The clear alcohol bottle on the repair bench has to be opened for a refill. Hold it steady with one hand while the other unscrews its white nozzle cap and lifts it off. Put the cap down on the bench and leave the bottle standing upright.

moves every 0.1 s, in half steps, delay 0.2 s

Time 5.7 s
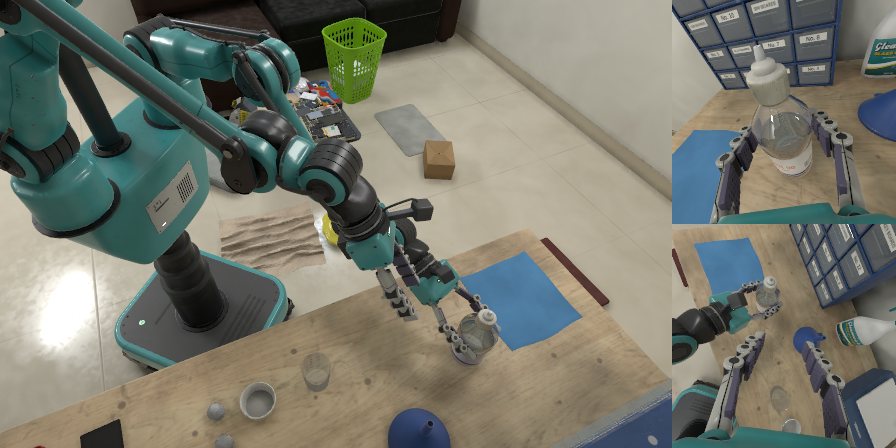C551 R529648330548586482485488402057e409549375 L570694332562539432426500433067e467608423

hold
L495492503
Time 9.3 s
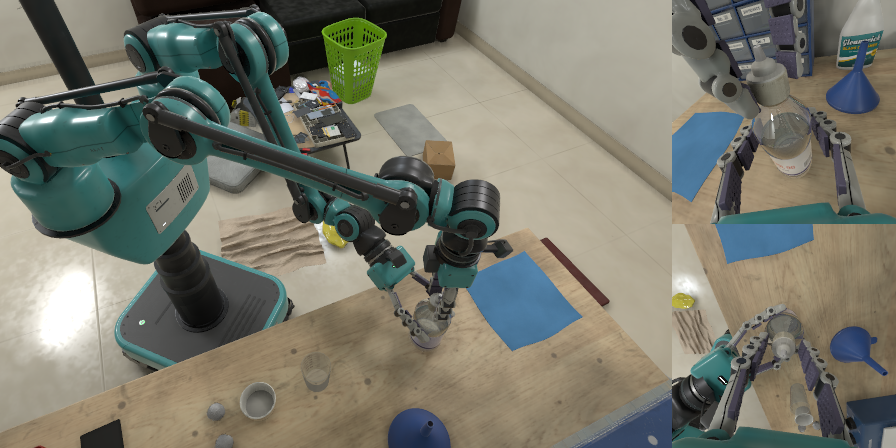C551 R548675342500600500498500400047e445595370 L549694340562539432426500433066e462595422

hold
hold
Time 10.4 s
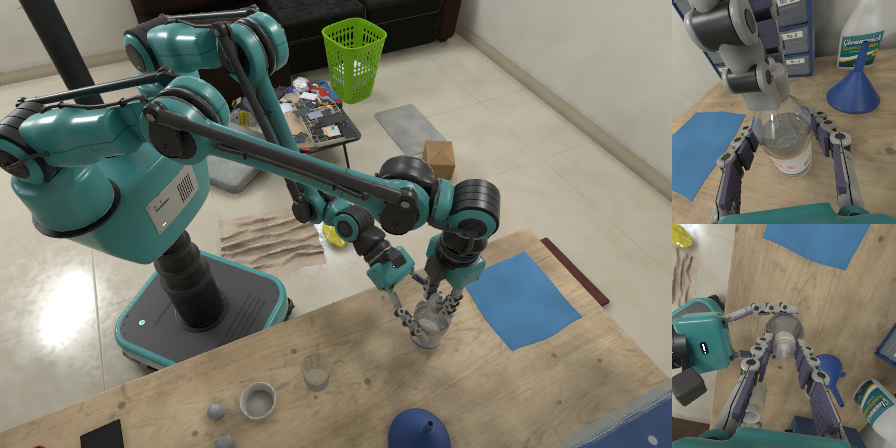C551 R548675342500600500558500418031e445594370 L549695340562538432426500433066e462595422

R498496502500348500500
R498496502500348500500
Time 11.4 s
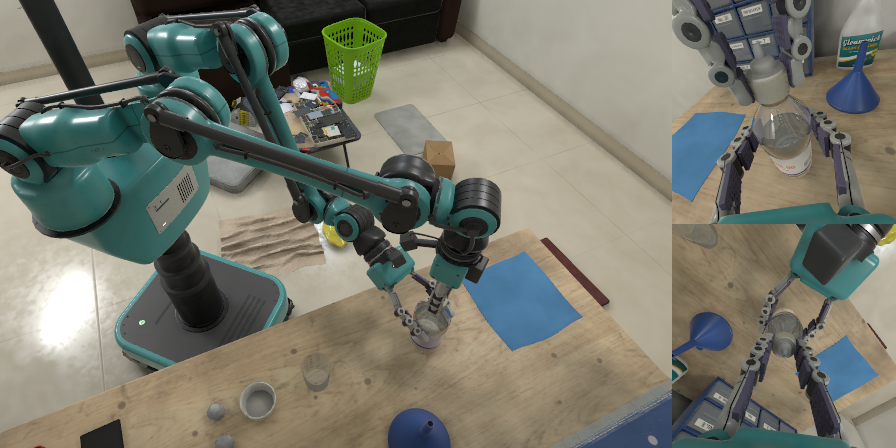C551 R548674342500600500544500590031e445595370 L549694340562538432426500433066e462595422

R496496501500348500500
R496496501500348500500
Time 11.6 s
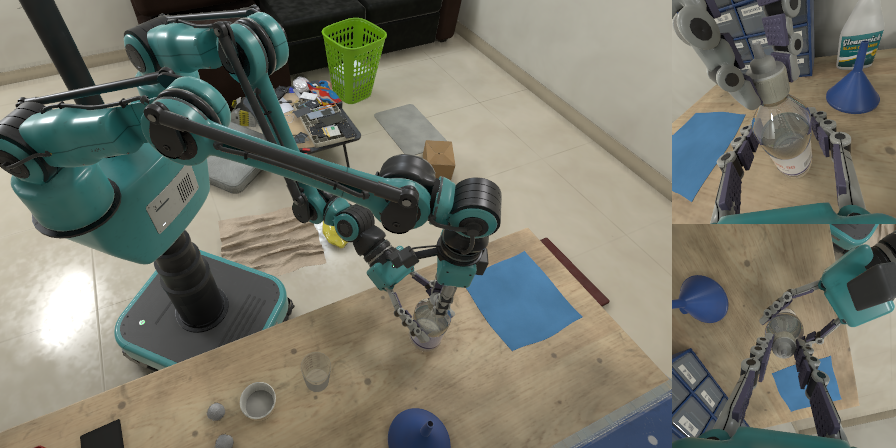C551 R548674342500600500505500600031e445595370 L549694340562538432426500433066e462595422

R498496502500348500500
R498496502500348500500
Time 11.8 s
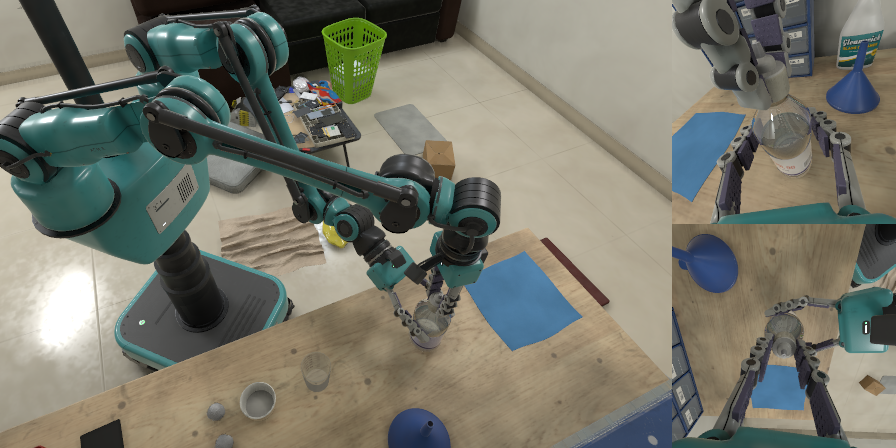C551 R548674342500600500464500593031e445594370 L549694340562538432426500433066e462595422

R498496502500348500500
R496496501500348500500
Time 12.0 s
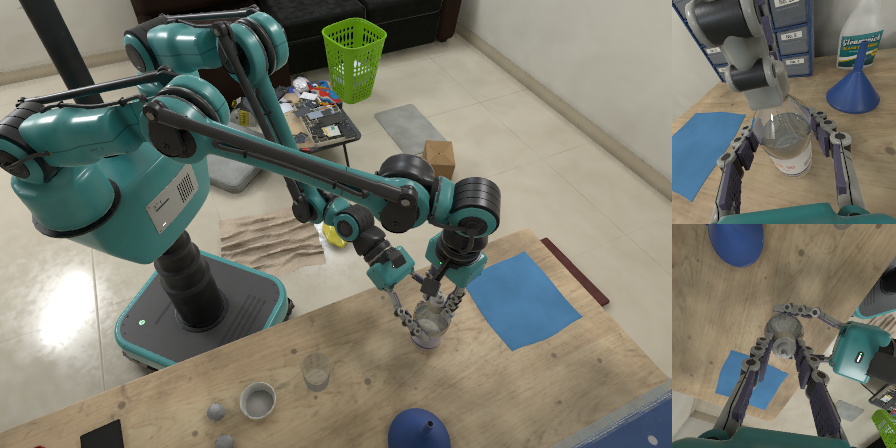C551 R548674342500600500430500571031e445594370 L549694340562538432426500433066e462595422

R496496501500348500500
R498496500500348500500
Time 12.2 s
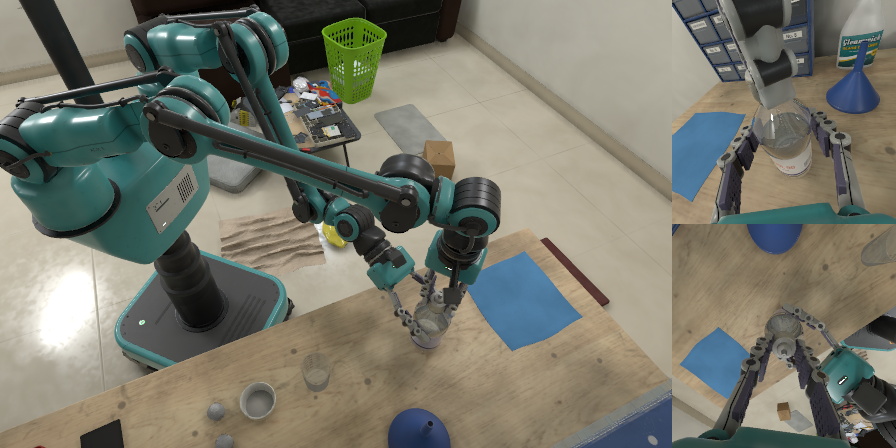C551 R548674342500600500407500537031e445594370 L549694340562539432426500433066e462595422

R498496500500346500500
R498496500500356500500
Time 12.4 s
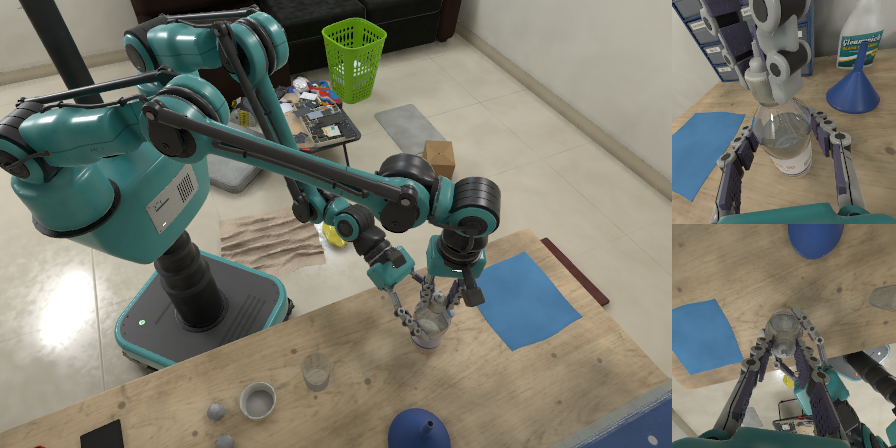C551 R548674342500600500400500497031e445594370 L549695340562539432426500433066e462595422

R498496502500374500500
R498496502500406500512
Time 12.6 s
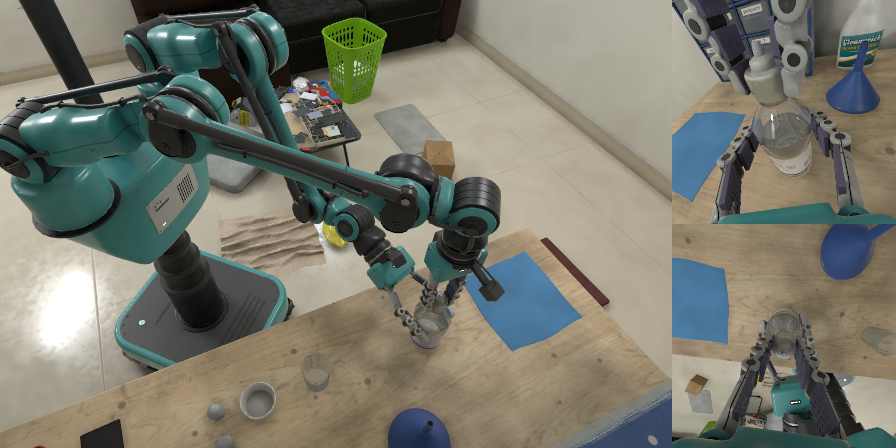C551 R548674342500600500410500457031e445594370 L549694340562539432426500433066e462595422

R498496502498444500500
hold
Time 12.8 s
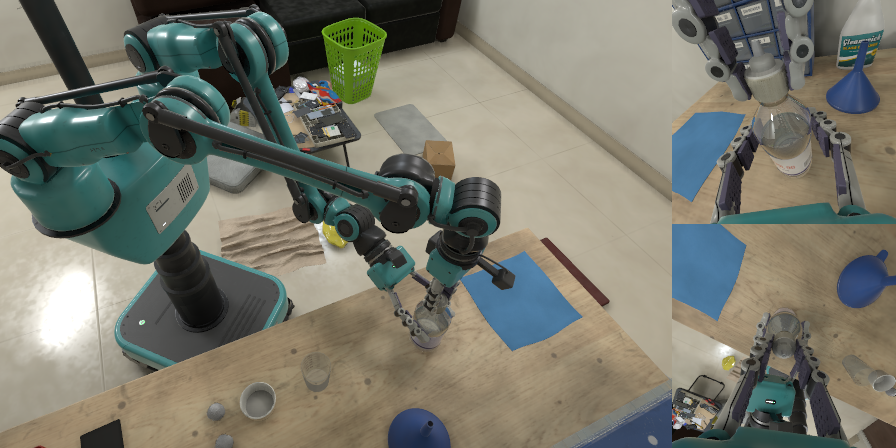C551 R548674342500600500432500427031e445594370 L549694340562539432426500433066e462595422

hold
R498496502500498500500
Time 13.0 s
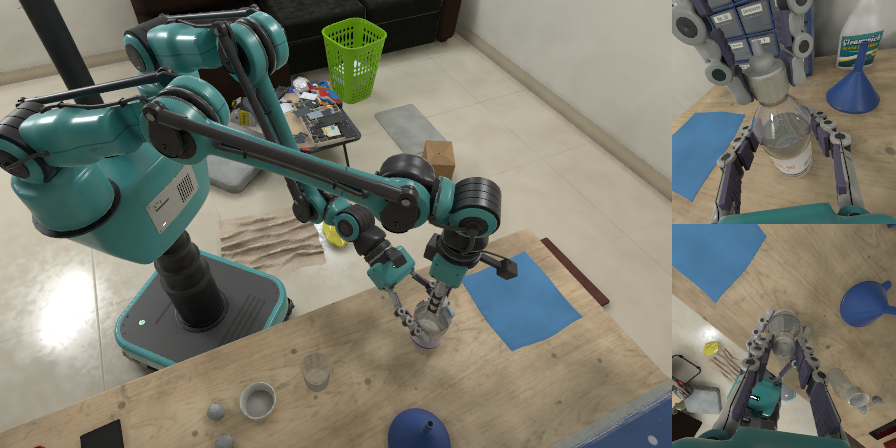C551 R548674342500600500448500414038e445594370 L549694340562539432426500433066e462595422

hold
hold
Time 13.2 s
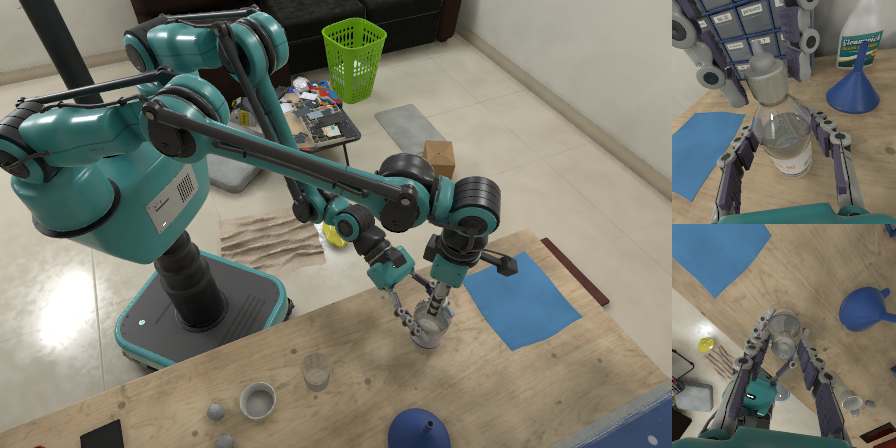C551 R548674342500600500451500413044e445594370 L549695340562539432426500433066e462595422

hold
R498498502500540500500
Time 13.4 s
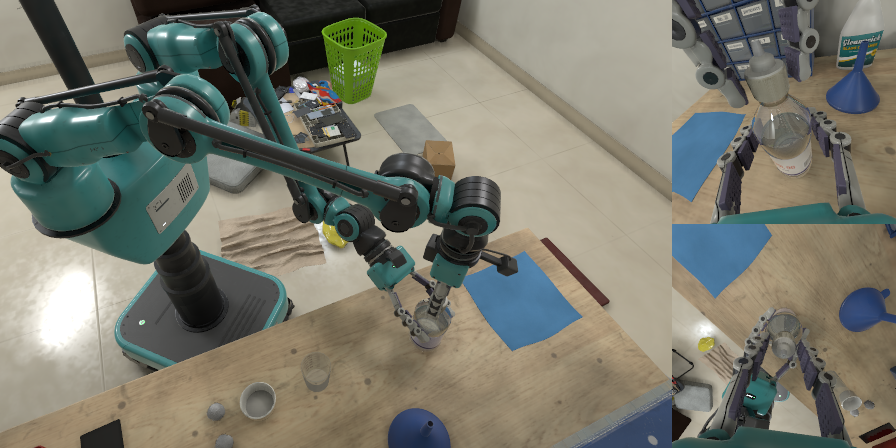C551 R548674342500600500452500413044e445594370 L549695340562539432426500433066e462595422

R498498502500580500500
R498496502500618500500
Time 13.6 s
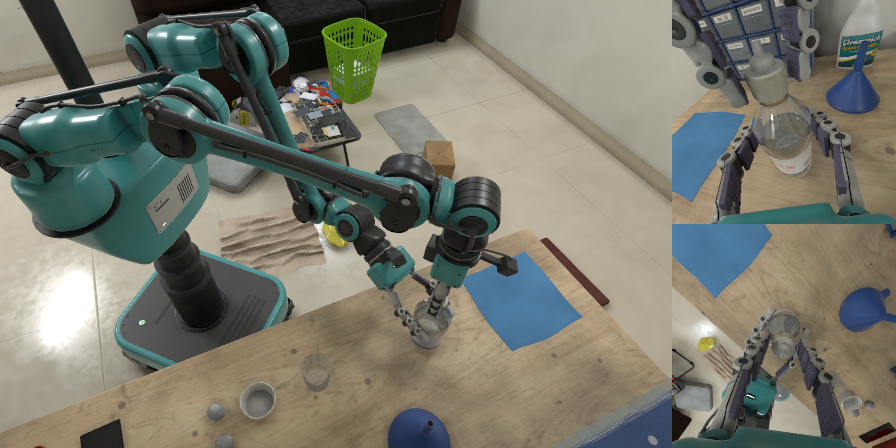C551 R548674342500600500451500413044e445594370 L549695340562539432426500433066e462595422

R498496502500634500500
R498496502500624500500
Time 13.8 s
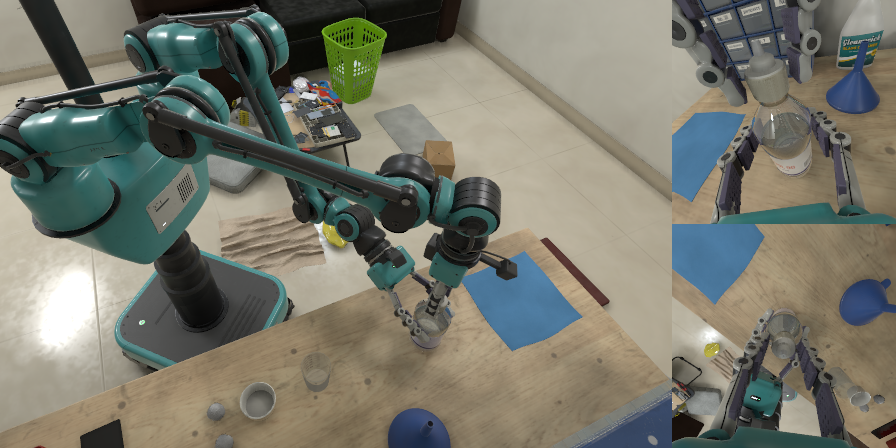C551 R548674342500600500438500421044e445594370 L549695340562539432426500433066e462595422

R498496502500600500500
R498496502500564500500
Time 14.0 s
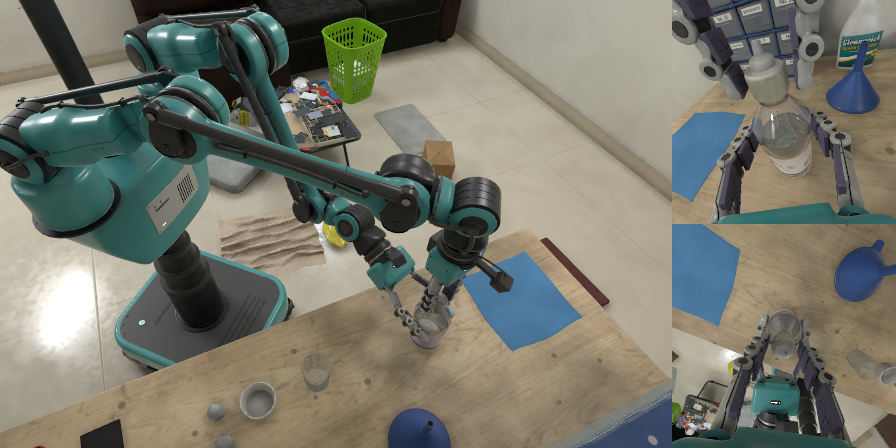C551 R548674342500600500415500447044e445594370 L549695340562539432426500433066e462595422

hold
hold
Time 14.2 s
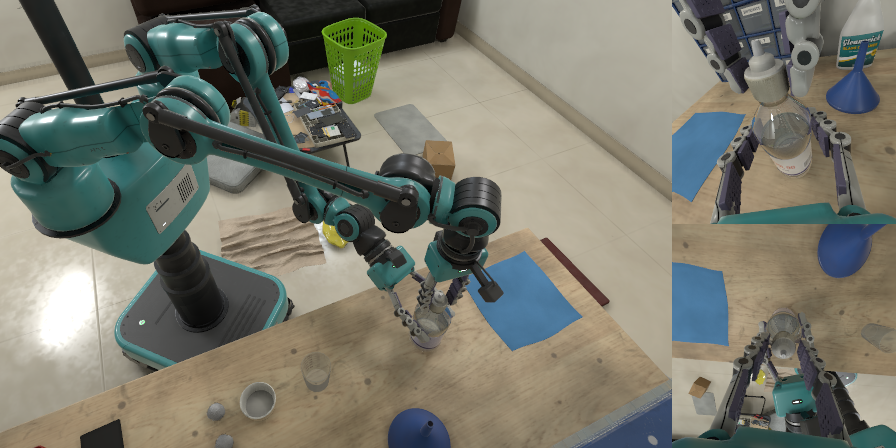C551 R548674342500600500403500476044e445594370 L549695340562539432426500433066e462595422

R498498502500504500478
hold
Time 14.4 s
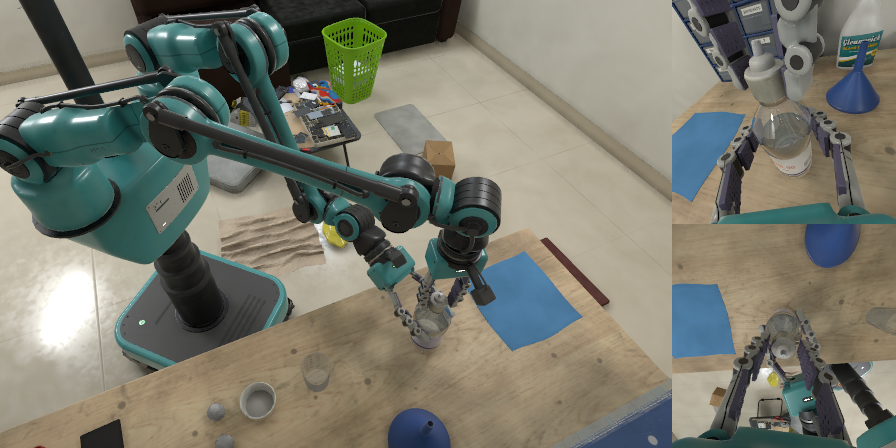C551 R548674342500600500401500489044e445594370 L549695340562539432426500433066e462595422

hold
R498496502
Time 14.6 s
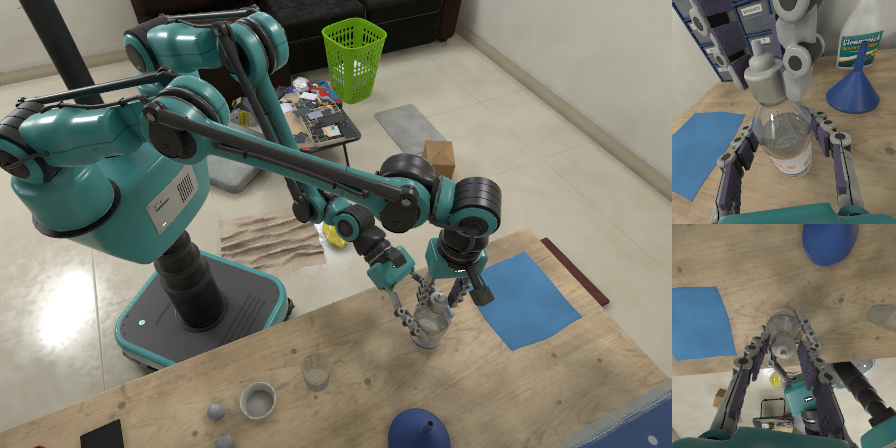C551 R548674342500600500400500490044e445594370 L549695340562539432426500433066e462595422

hold
hold
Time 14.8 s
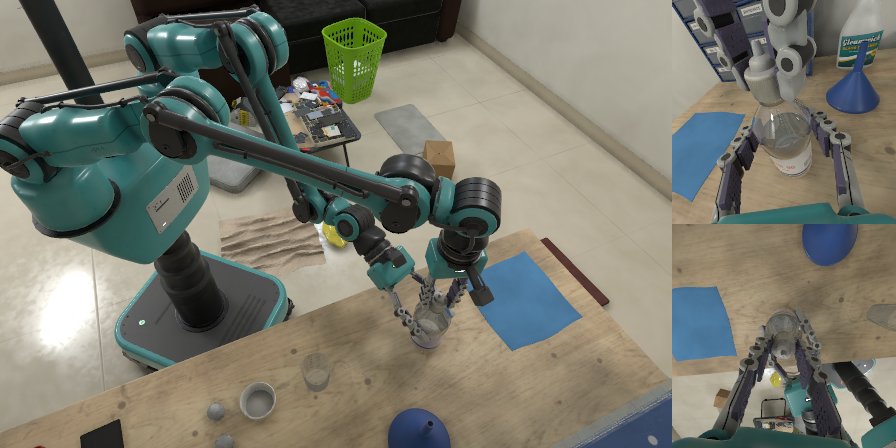C551 R548674342500600500400500491032e445595370 L549695340562539432426500433066e462595422

R498496502500494500500
R498494502500466500500
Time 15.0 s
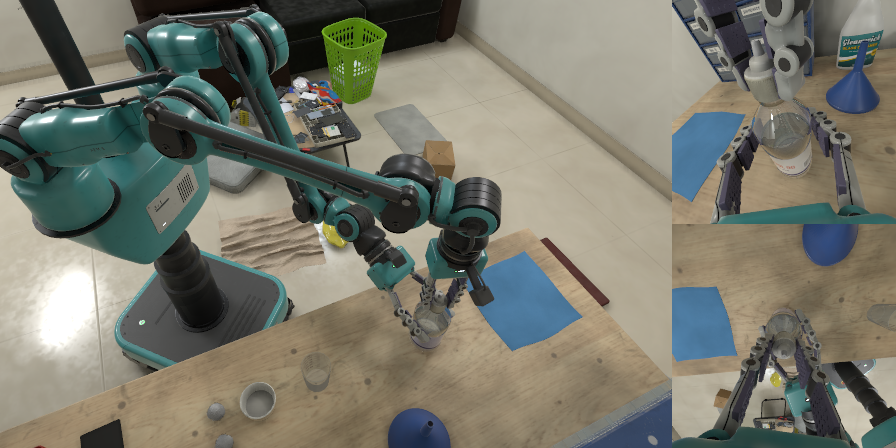C551 R548674342500600500400500491031e445595370 L549695340562539432426500433066e462595422

R498494502500432500500
R498492502500400500500
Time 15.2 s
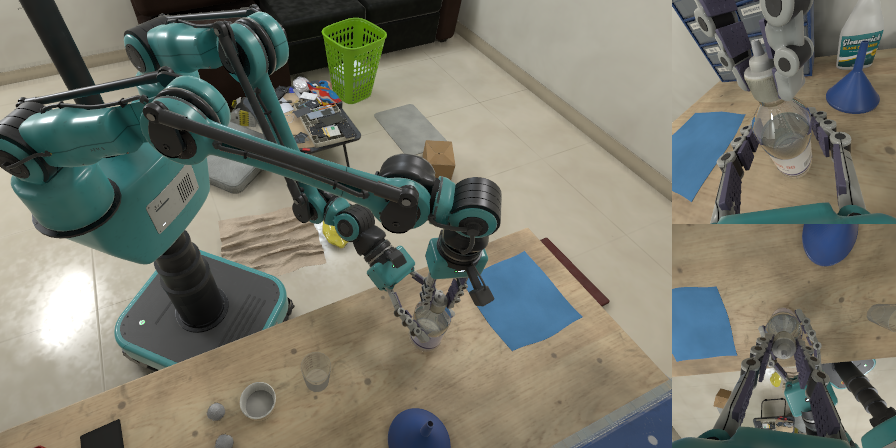C551 R548674342500600500400500490031e445594370 L549695340562539432426500433066e462595422

R498492502500382500500
R498490502500378500500
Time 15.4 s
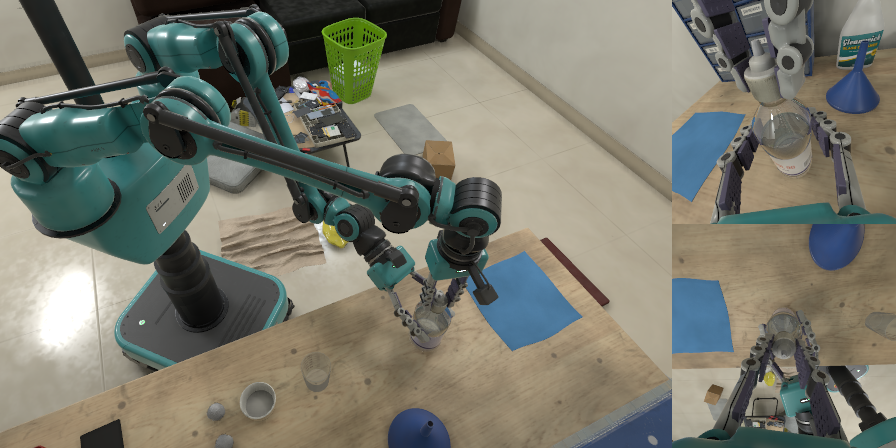C551 R548674342500600500403500477031e445595370 L549695340562539432426500433066e462595422

R496490501500386500500
R496490501500418500500
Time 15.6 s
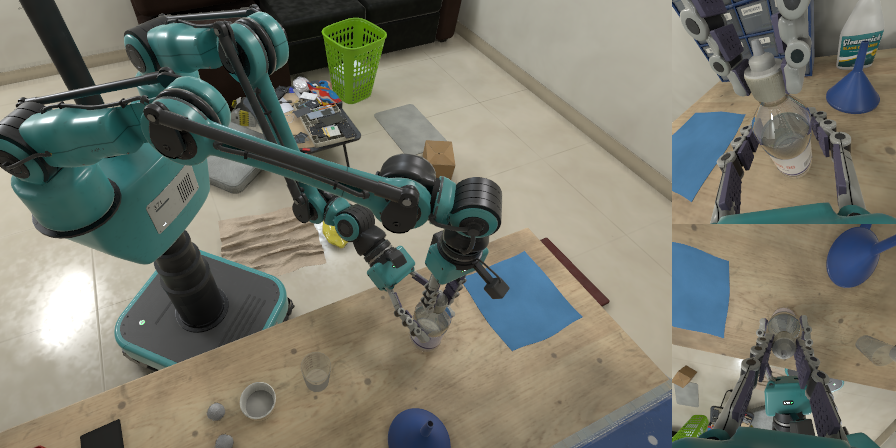C551 R548674342500600500414500449031e445595370 L549695340562539432426500433066e462595422

hold
hold
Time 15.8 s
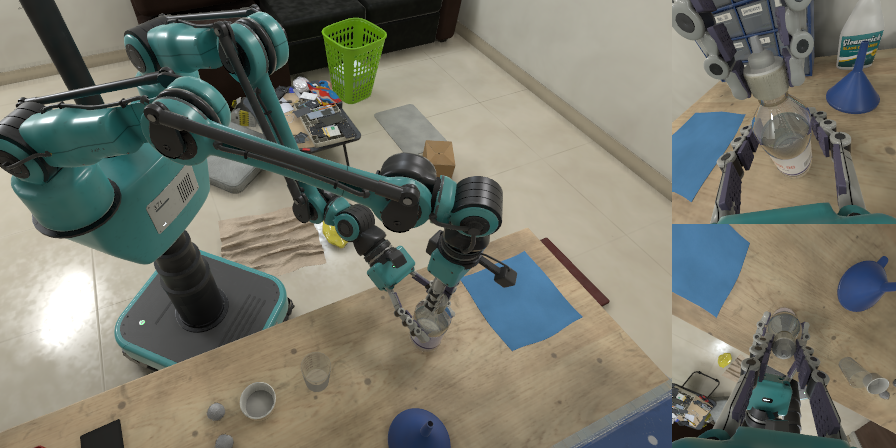C551 R548673342500600500435500424031e445595370 L549695340562539432426500433066e462595422

hold
hold
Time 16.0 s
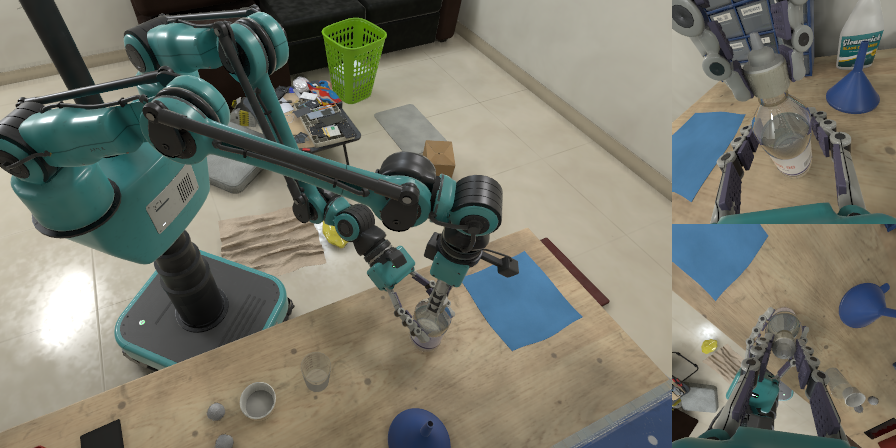C551 R548673342500600500450500414031e445594370 L549695340562539432426500433066e462595422

hold
R500486502498500498500
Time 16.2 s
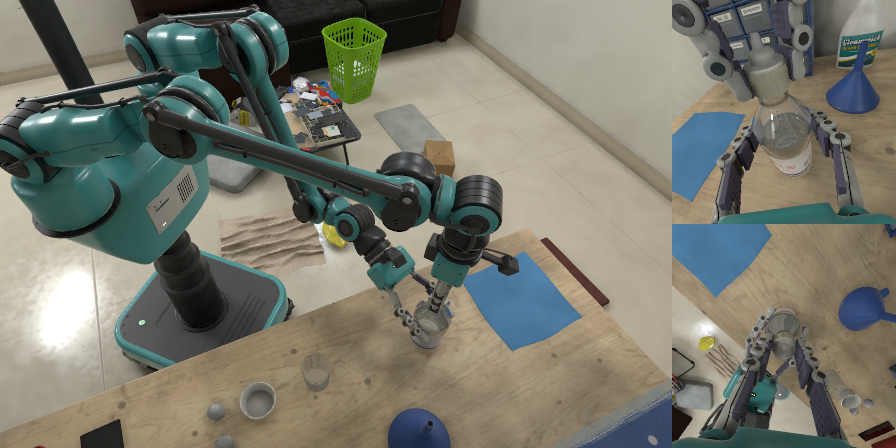C551 R548673342500600500452500413031e445594370 L549695340562539432426500433066e462595422

R498472502
R492452501498502498500
R481440495500506500500
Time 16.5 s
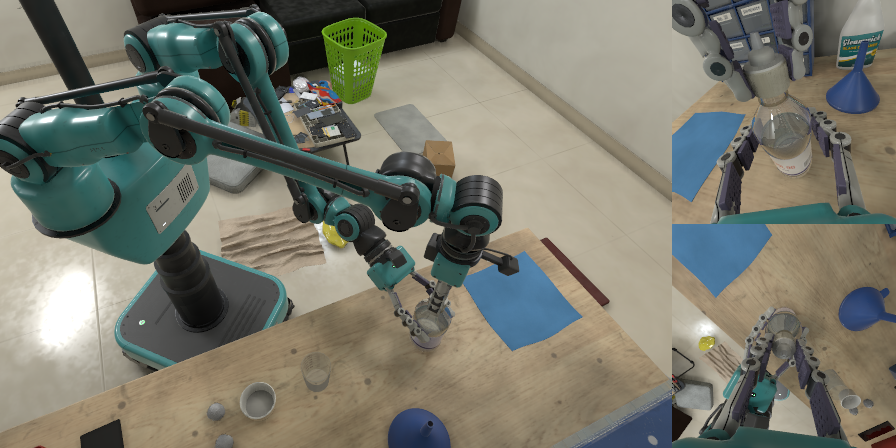C551 R548673342500600500452500412031e445594370 L549695340562539432426500433066e462595422

R457444481500522500500
R429456464500542500500
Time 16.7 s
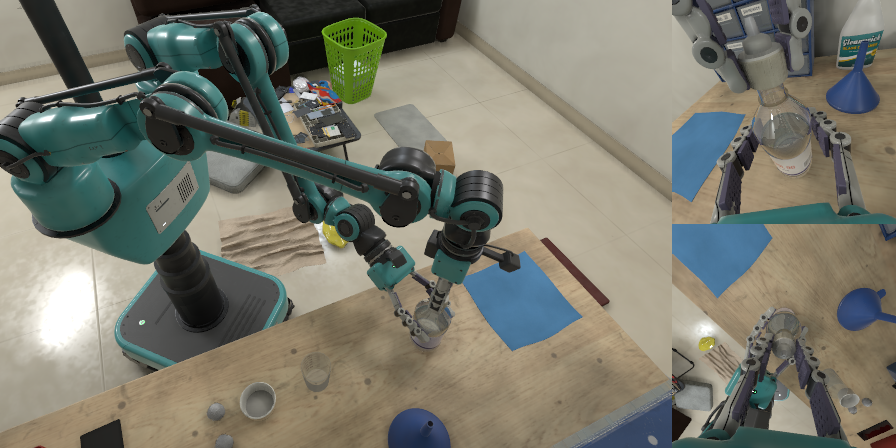C551 R548670342500600500452500413031e444592370 L549695340562539432426500433066e462595422

R401484451500572500500
R385510445500600500500
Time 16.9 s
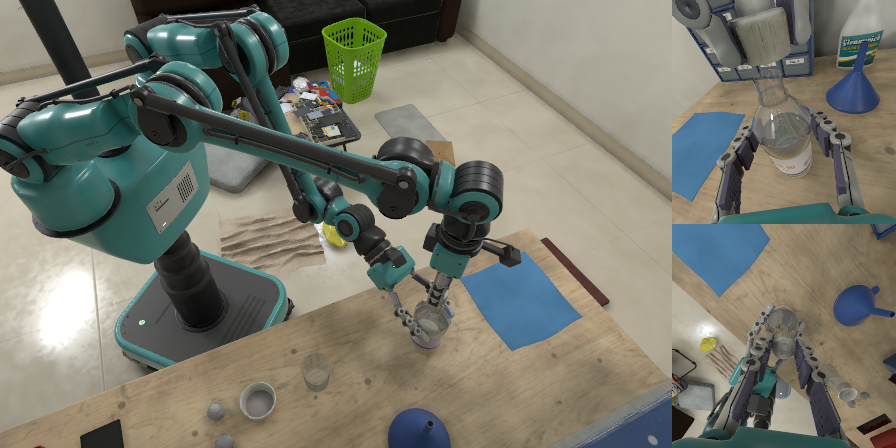C551 R546665341500600500449500414031e443588370 L549695340562539432426500433066e462595422

R385548445502622500500
R397578451502634500500
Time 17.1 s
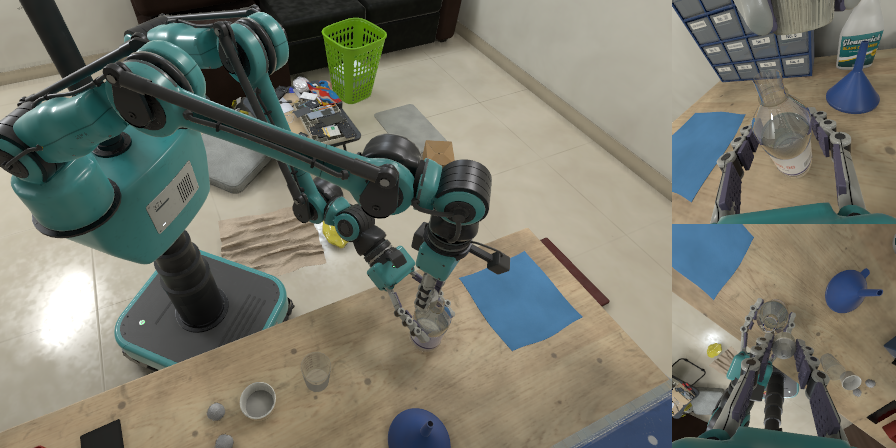C551 R539663337501600499436500423031e438579369 L549695340562539432426500433066e462595422

R417608460502632502500
R438626470500622502500
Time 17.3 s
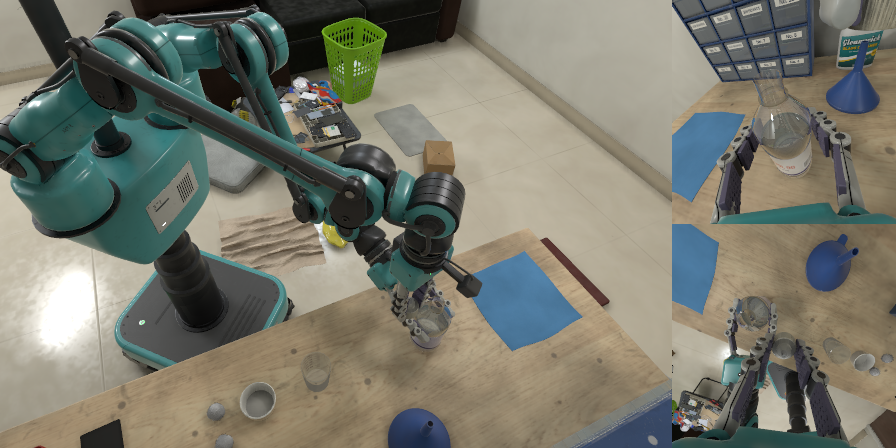C551 R530666333501600500416501446031e432572367 L549695340562539432426500433066e462595422

R459634481500594502500
R473634490500568502500
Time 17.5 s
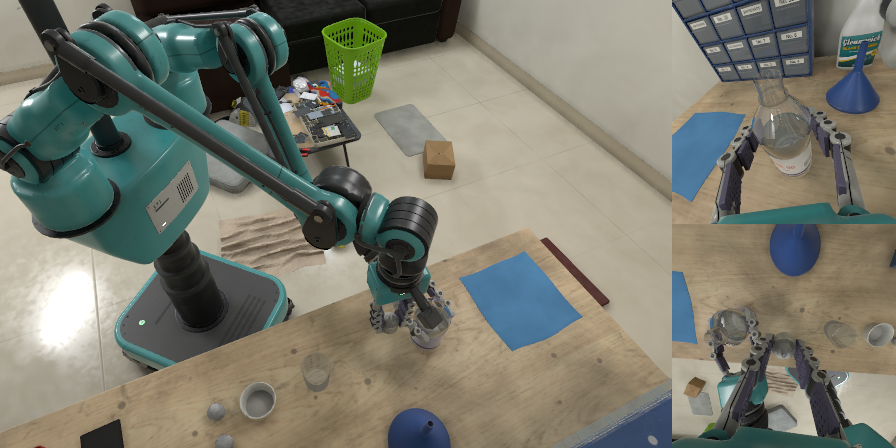C551 R523673329501600500402501480031e430571365 L549695340562539432426500433066e462595422

R485622495500540500500
R492608499
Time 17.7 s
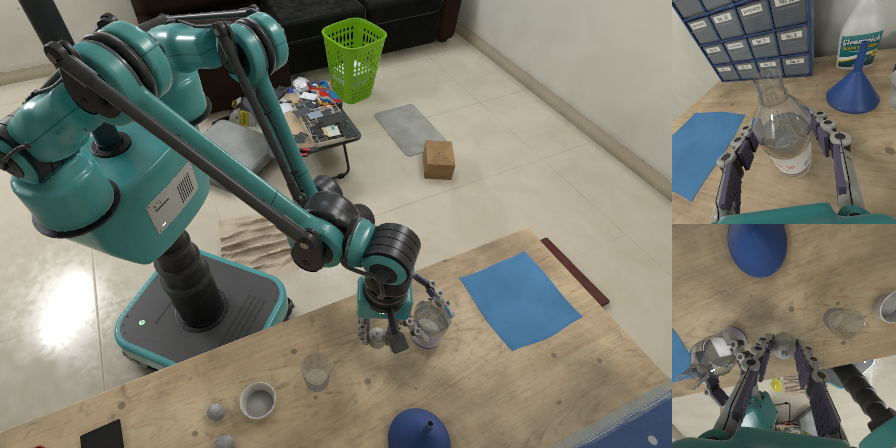C551 R519684327501600500401501510031e432574363 L549695340562539432426500433066e462595422

R496590501
R498572502
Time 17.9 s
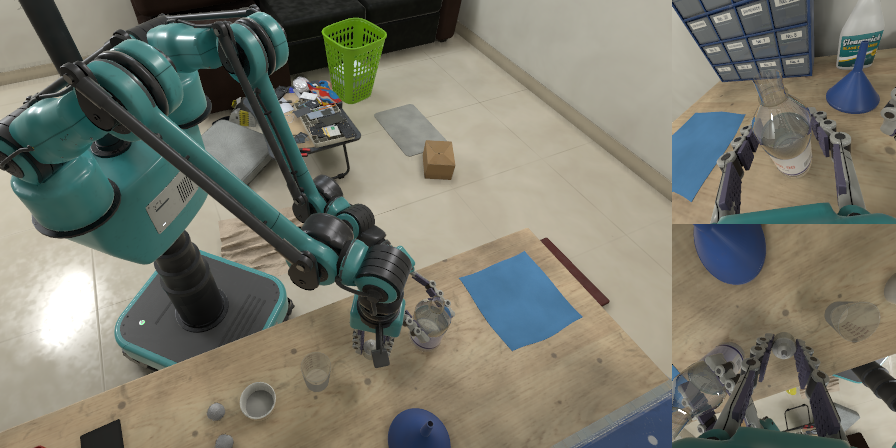C551 R517695326500600500403500524031e435579362 L549695340562539432426500433066e462595422

R498552502
R500536502
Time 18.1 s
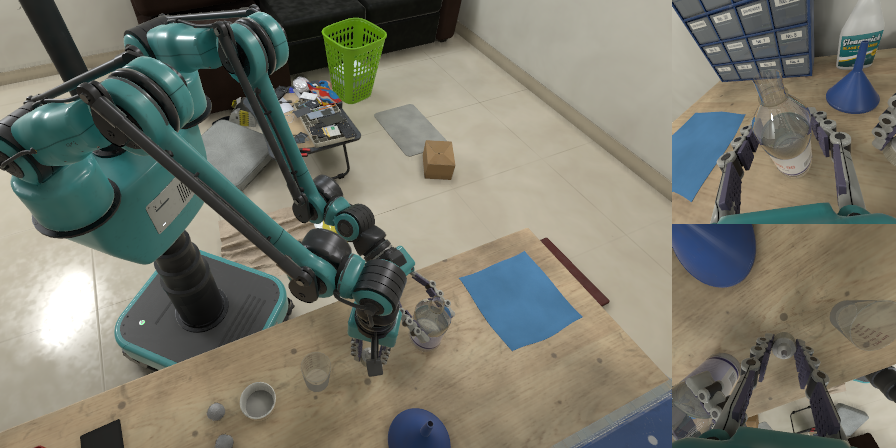C551 R517703326501600500404501527031e437583360 L549695340562539432426500433066e462595422

hold
R500508502
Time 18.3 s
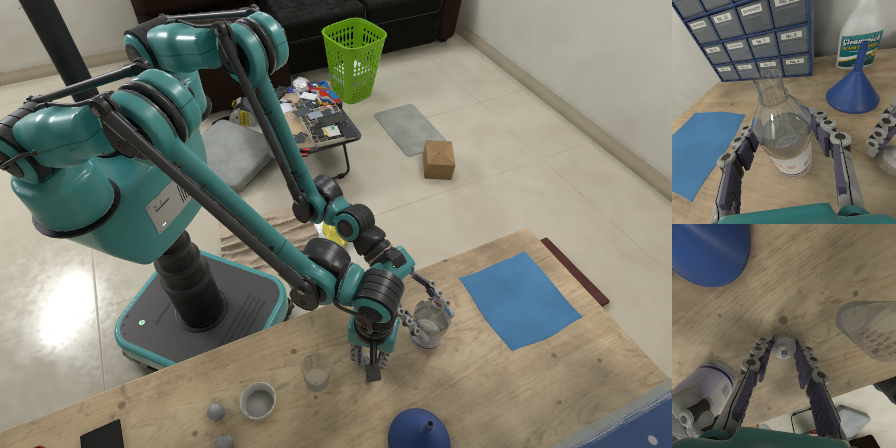C551 R517708326501600500404501528031e438587360 L549695340562539432426500433066e462595422

hold
hold
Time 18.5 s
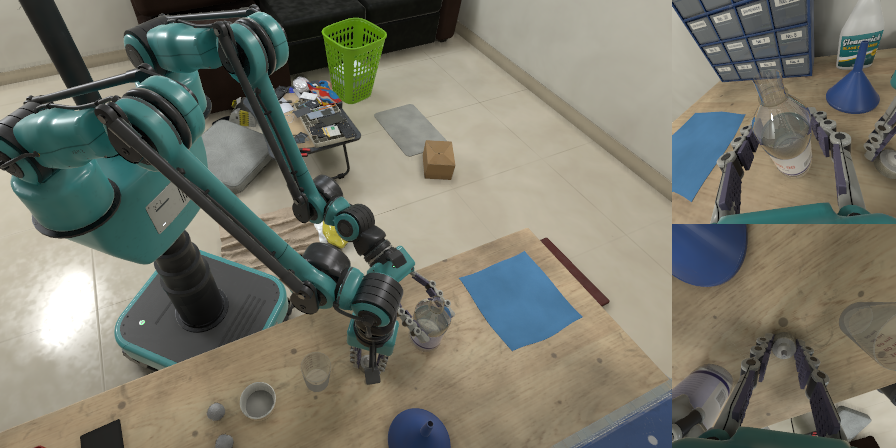C551 R517711326501600500404501527031e439589360 L549695340562539432426500433066e462595422

R500496502
hold
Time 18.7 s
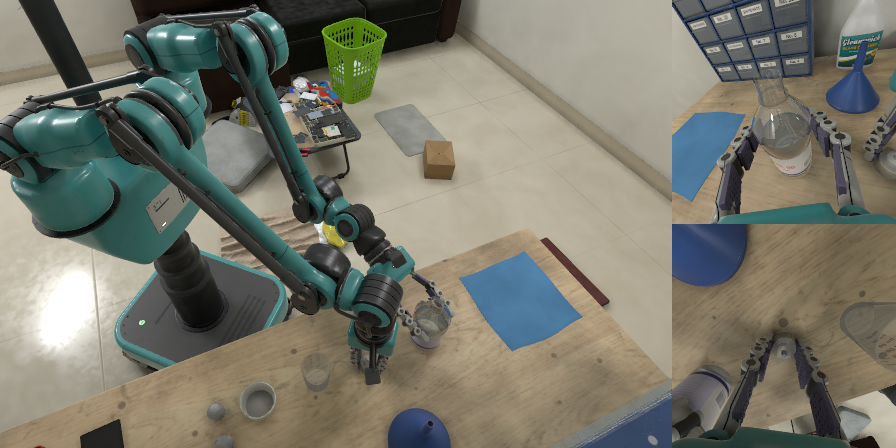C551 R517711326501600500404501527031e439589359 L549695340562539432426500433066e462595422

hold
hold
R498496502500500500523 L500498500500500500538
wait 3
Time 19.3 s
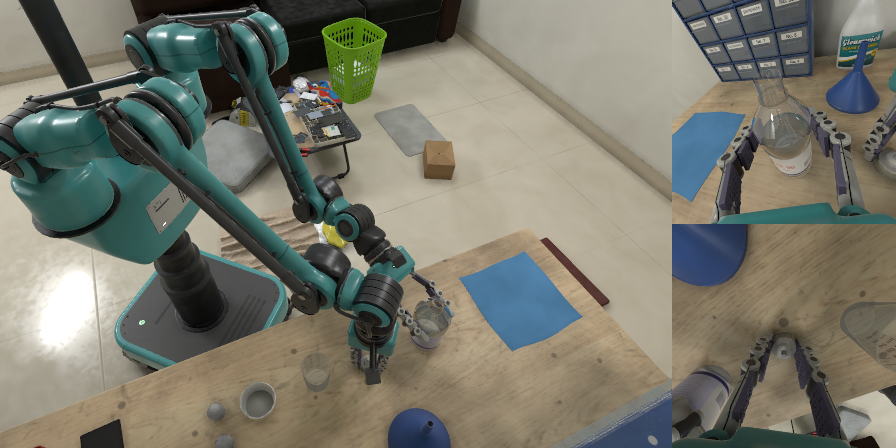C551 R517711326501600500404501527031e439589360 L549695340562539432426500433066e462595422

hold
hold
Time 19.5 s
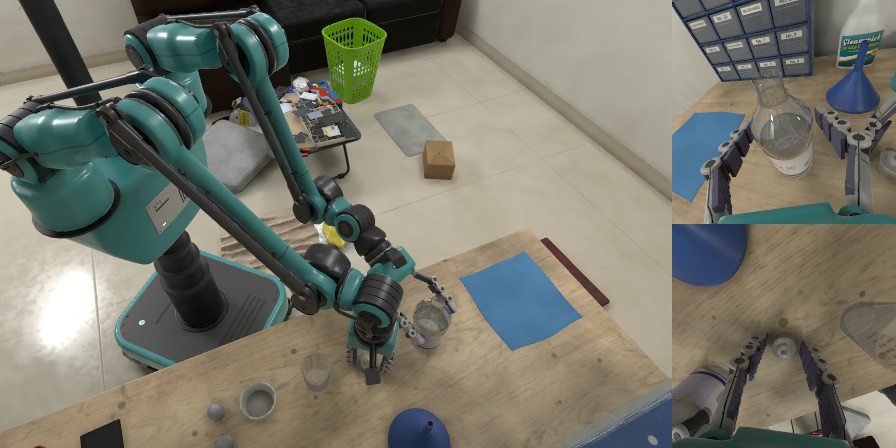C551 R517711326500600500404500527055e439589359 L549695340562539432426500433100e462596422

R500496502 L497496504
R500480502497500493500 L488488514504500503500
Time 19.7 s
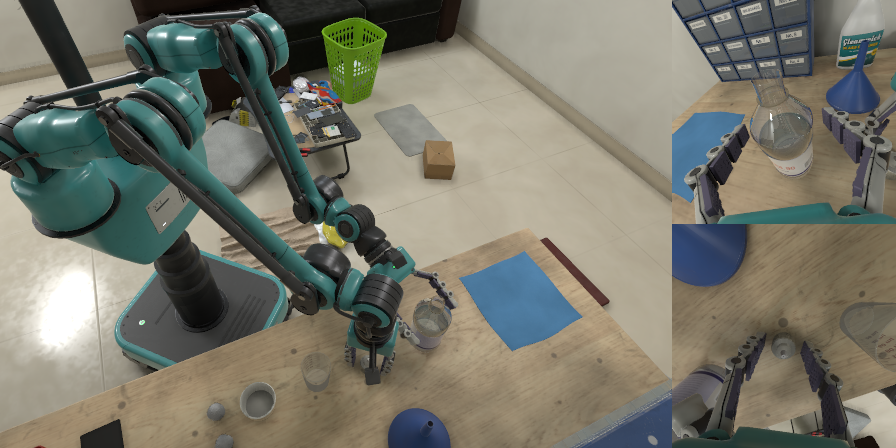C551 R517711326500600500404500527055e439589359 L549695340562539432426500433104e462596422

R497458504494500487500 L475476528507502505500
R491426505488500474500 L458460548512502512500
R482400509483500465500 L441446563517502517500
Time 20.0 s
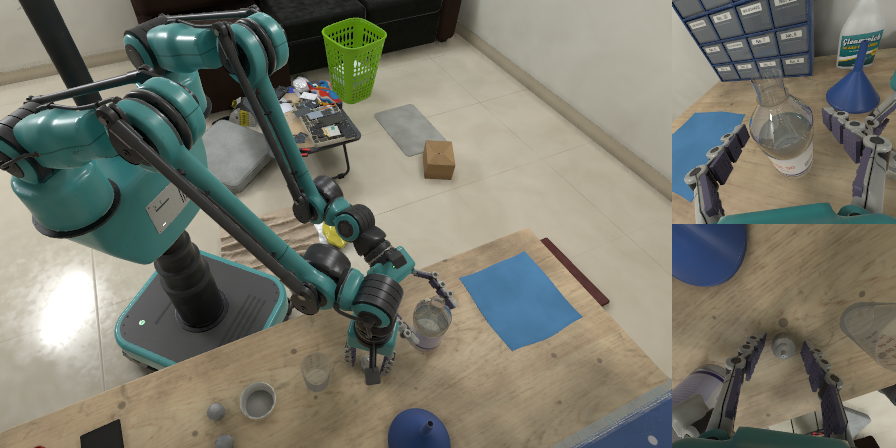C551 R517711326501600500404501527055e439588360 L549695340562539432426500433104e462595422

R471384514481500458500 L431436576521500520500
R458380519481500454500 L426432581523500520500
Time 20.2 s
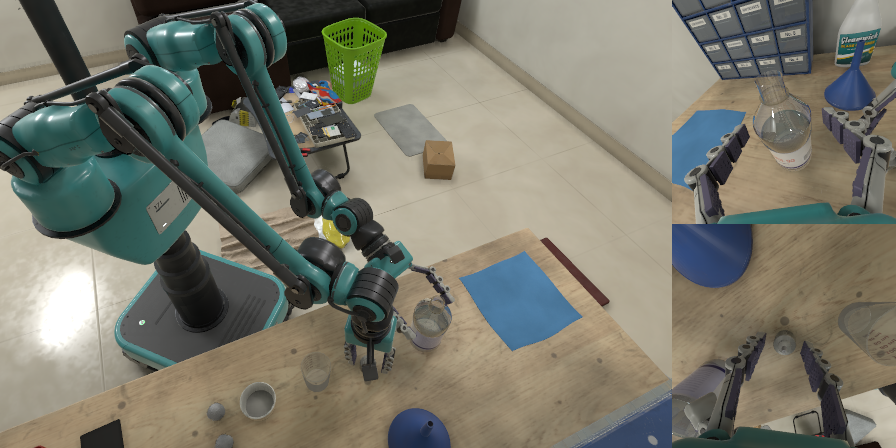C551 R517706326506600497404507527055e437583361 L547692343560542433425500433104e461590424

R447386524481500454500 L426432583523500522500
R437394528481500454500 L428434579523500522500
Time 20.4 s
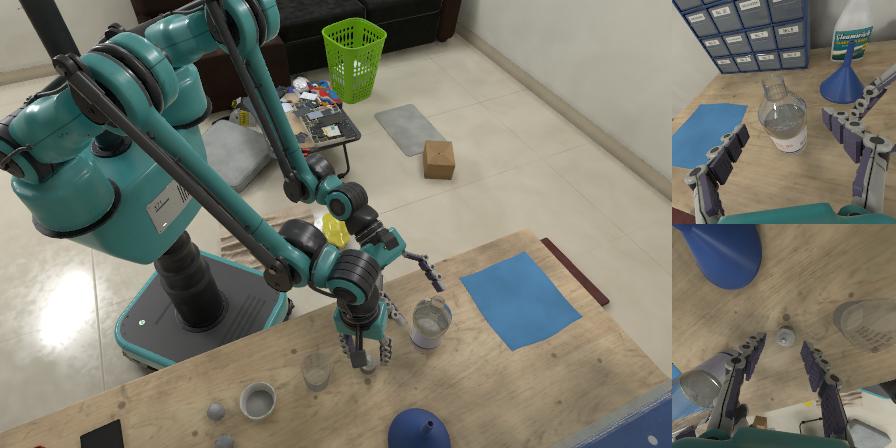C551 R515698327517598492405518527055e431573363 L542688349558549435425500434104e458581427

R437412528482500461500 L438442571521498520500
R443430525485500467500 L448452558518498515500
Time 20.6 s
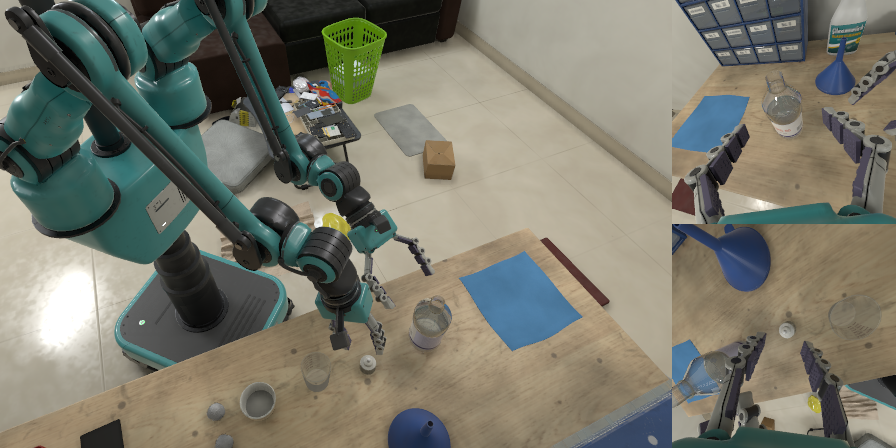C551 R512689328529595487409531525055e423563366 L536683355555556438425500434104e453572431

R461456518491500478500 L467468539
L483482519507500505500
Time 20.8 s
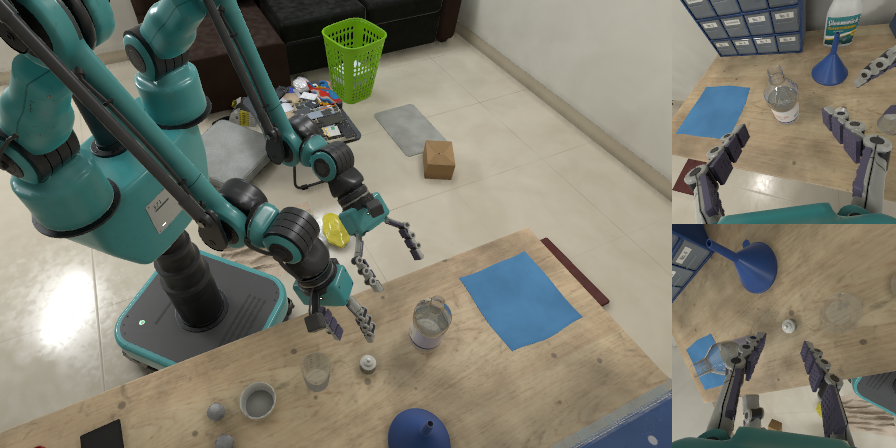C551 R507681330540590482413543524055e416555370 L530678361552563442425500433104e448564435

hold
hold
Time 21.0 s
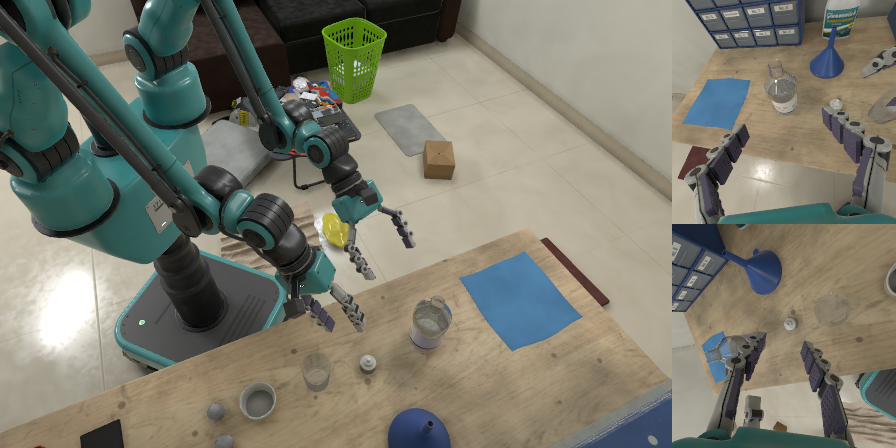C551 R503677332547586479417551522055e411551372 L527675365550567445426500433104e445559438

L498496502
hold
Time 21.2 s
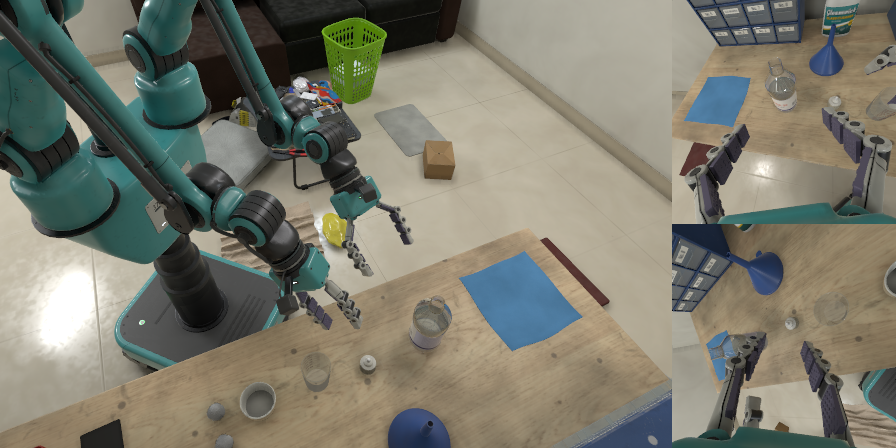C551 R502676333548585479418552522055e410550372 L526674366549568446426500433104e444558439

hold
hold
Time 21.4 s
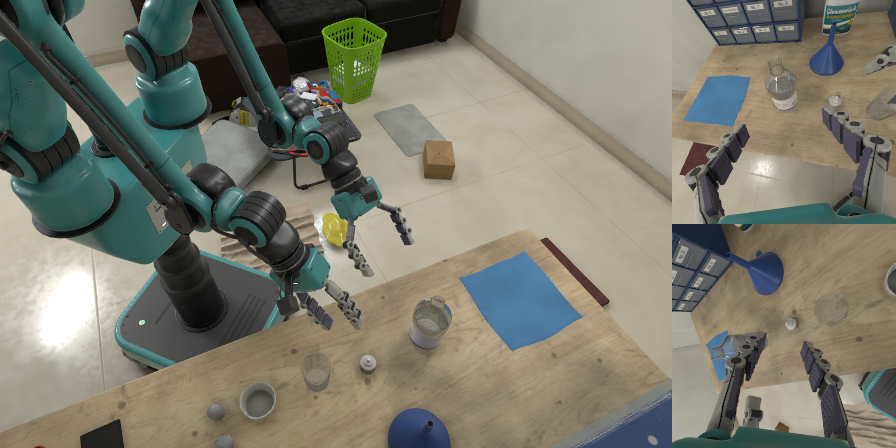C551 R502676332548585479418552522055e410550372 L527674366549568446426500433104e444558439

R500496502
hold
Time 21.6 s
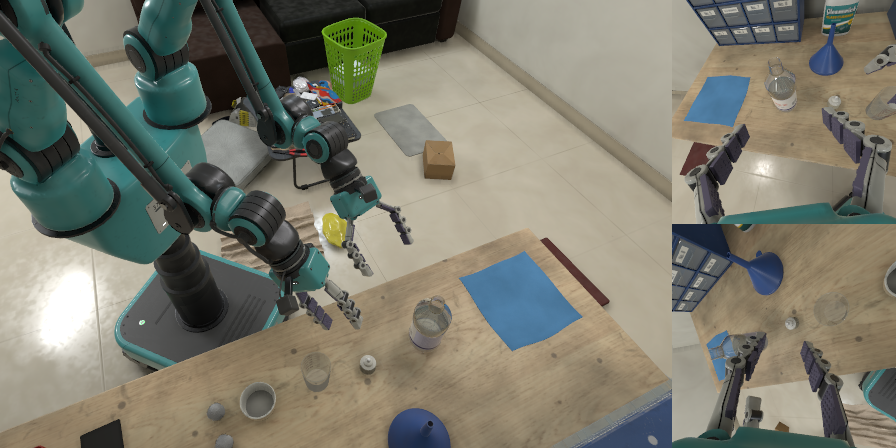C551 R502676333548585479418552522055e410550372 L526674366549568446426500433104e444558439

hold
hold
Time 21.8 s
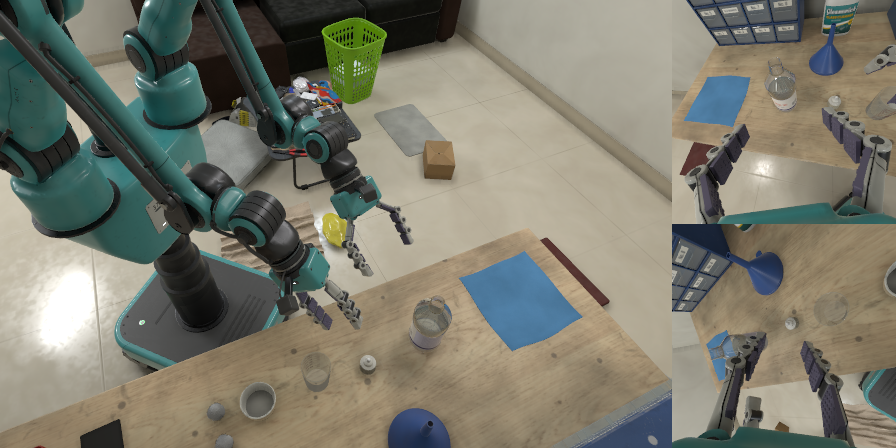C551 R502676332548585479417552522055e410550372 L526674366549568446426500433104e444558439

hold
hold
